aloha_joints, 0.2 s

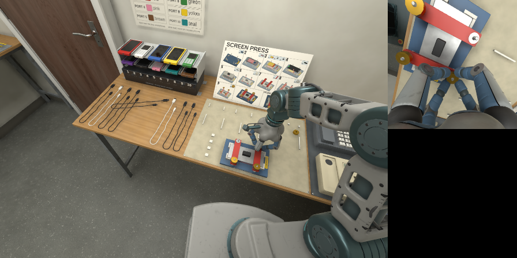R joints 79 -96 19 111 0 50 47, 438 -59 56, 0 0 -100, 87 -50 0, 20, tips 0 -19 157, 19 0 157, 0 21 157, -20 0 156. Torso joints 529. Base. Camera 13 173 690, 59 8 -80, 13 -99 0
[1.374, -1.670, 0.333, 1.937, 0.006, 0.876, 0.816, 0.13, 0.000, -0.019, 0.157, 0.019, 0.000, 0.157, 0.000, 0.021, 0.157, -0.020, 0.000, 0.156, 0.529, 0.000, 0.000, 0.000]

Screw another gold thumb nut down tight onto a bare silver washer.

[1.447, -1.730, 0.377, 1.872, 0.003, 0.898, 1.311, 0.03, 0.000, -0.005, 0.150, -0.003, 0.000, 0.145, 0.000, 0.000, 0.145, -0.001, 0.000, 0.146, 0.530, 0.000, 0.000, 0.000]
